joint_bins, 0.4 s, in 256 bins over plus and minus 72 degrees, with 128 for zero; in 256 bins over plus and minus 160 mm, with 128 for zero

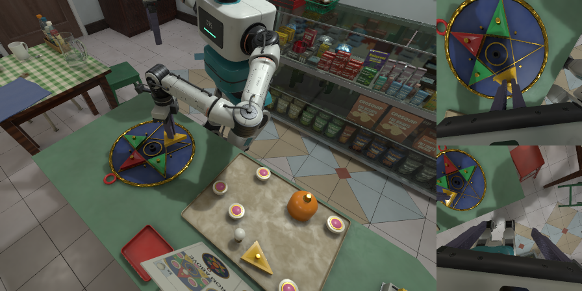R joints 121 39 -82 113 -56 104 -90, 332 -138 321, 0 0 -100, -17 -99 0, 128. L joints 71 46 -68 109 79 -102 20, 438 209 88, 0 0 -100, -63 -77 0, 12. Torso joints 355. Base. Camera 569 815 731, -32 -55 -77, -87 49 1

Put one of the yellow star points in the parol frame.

128 128 128 128 128 128 128 255 124 128 126 127 124 132 127 1 128 128 128 128
